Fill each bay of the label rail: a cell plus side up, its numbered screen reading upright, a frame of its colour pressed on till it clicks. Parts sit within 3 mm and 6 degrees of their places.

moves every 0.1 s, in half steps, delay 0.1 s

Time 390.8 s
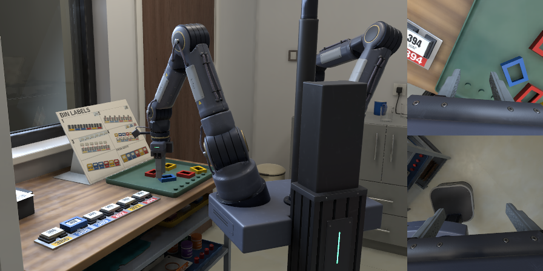C512 R608574656500600500594500535110e641493589 L462614612500600499513501599053e490494569

L559498595500534500500
L559500595500534498500
L552506586502530498500
L544512574502528500500
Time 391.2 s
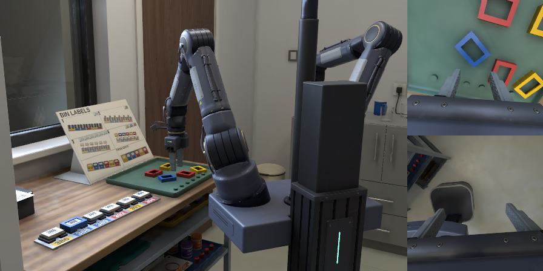C512 R608574656500600500594500535110e641493589 L475614633500600499537501593053e494497582

L534520556502522500500
L522522535500514500500
L511514516
hold
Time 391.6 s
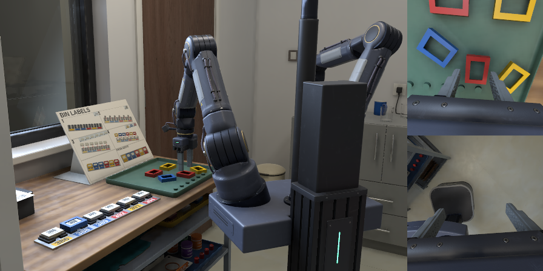C512 R608574656500600500594500535110e641493589 L482618644500600499550501586053e497502592

L500500498502500498500
hold
L498498498
hold
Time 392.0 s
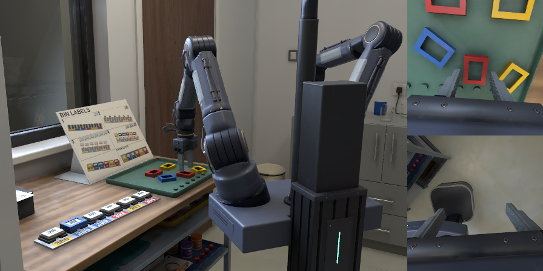C512 R608574656500600500594500535110e641493589 L482619644500600500550500586053e497502593

hold
hold
L499498496
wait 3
L500518498
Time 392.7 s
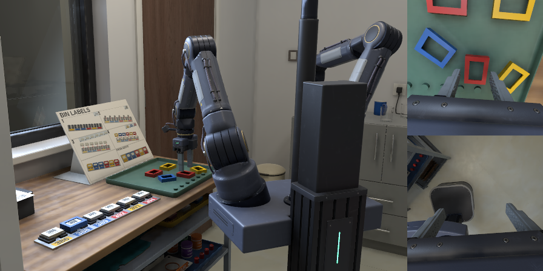C512 R608574656500600500594500535110e641493589 L482618643500600500550500586053e496502592

L502534498
L500530498
L500516498500500500481
L500506498
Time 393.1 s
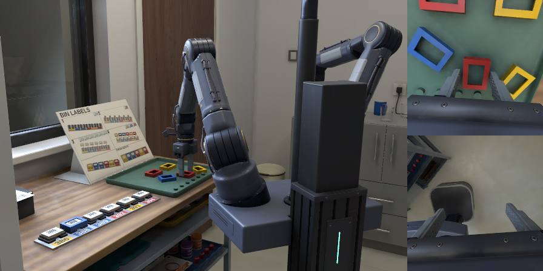C512 R608574656500600500594500535110e641493589 L482624644500600500550500586053e496504596

hold
hold
hold
hold
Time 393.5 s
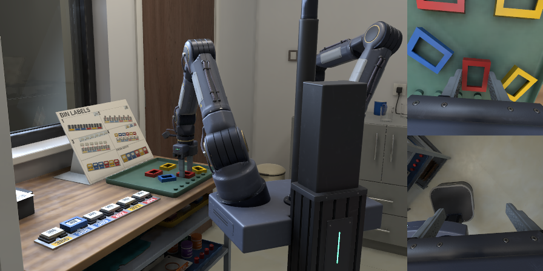C512 R608574656500600500594500535110e641493589 L482624644500600500550500586045e496505596

L500494498
L500476498
L497456495500502500500
L488450477500514500500
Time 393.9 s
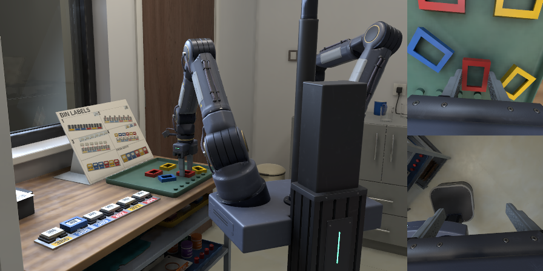C512 R608574656500600500594500535110e641493589 L482622644500600500550500586045e496504595

L478456457500532500500
L465476432500550500500
L452490411500564500500
L445498397500574500500
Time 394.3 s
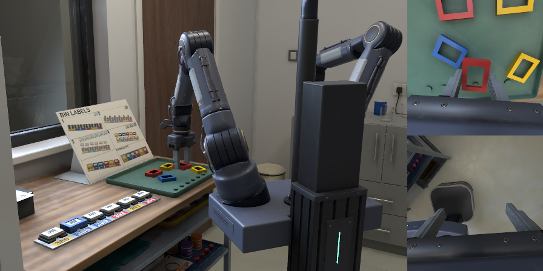C512 R608574656500600500594500535110e641493589 L477614635500600500568500573045e492498583

L445498395500576500500
L444498393500578502500
L444500393500578502500
L444500393498580500500
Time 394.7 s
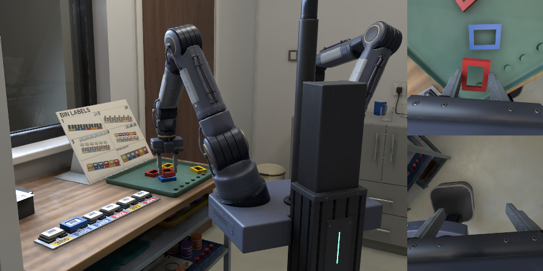C512 R608574656500600500594500535110e641493589 L465614613500600501597500524045e484495565

L444500393498580500500
L448500400500574502500
L456504414500564502500
L469512439498546502500
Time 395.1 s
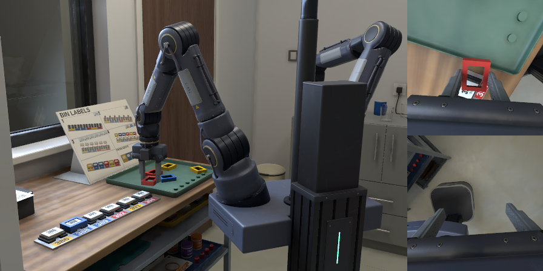C512 R608574656500600500594500535110e641493589 L452614590500600501594500467045e482494551

L479520461498530500500
L490514480500516500500
L497504493
hold
